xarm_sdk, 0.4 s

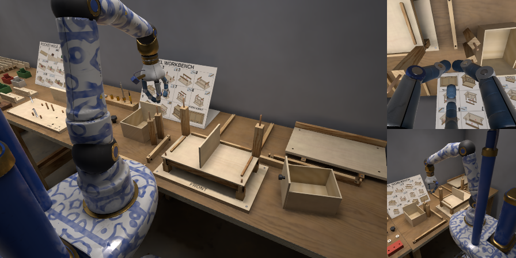R 447 96 247, 2 -2 -100, 58 81 0, 28, tips 0 -10 147, 8 5 147, -40 23 147. Base. Camera -241 -477 697, 71 42 -56, 49 -87 -5
arm.set_servo_cartesian([447.0, 95.8, 247.5, -179.8, 1.4, 144.3])
arm.set_gripper_position(168)
arm.move_thumb(0.0, -9.9, 146.6)
arm.move_index(8.3, 5.2, 146.8)
arm.move_middle(-40.2, 22.9, 146.6)
base.move(0.0, 0.0, 0.0)

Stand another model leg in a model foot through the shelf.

arm.set_servo_cartesian([437.3, 133.4, 207.8, -179.7, 0.4, 178.8])
arm.set_gripper_position(170)
arm.move_thumb(0.0, -9.6, 147.0)
arm.move_index(8.4, 4.6, 146.7)
arm.move_middle(-40.3, 23.0, 146.5)
base.move(0.1, -0.1, 0.0)
